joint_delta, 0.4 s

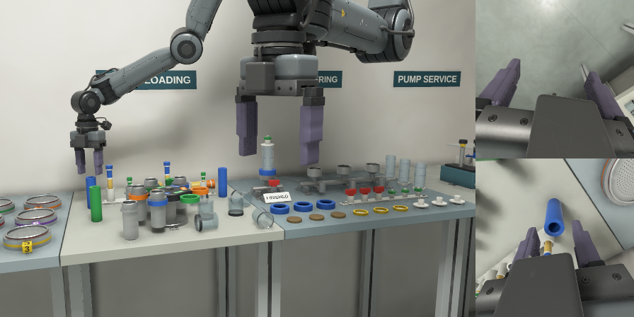R joints 3 24 35 51 -40 -61 -33, 317 -590 121, 0 0 -100, 52 -86 0, 48. L joints 13 2 4 87 6 -100 -10, 505 294 301, 0 0 -100, 0 -100 0, 94. Torso joints 756. Base. Camera 957 655 394, -71 -68 -18, -69 72 0

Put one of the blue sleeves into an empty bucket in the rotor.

R514508468454539533481476
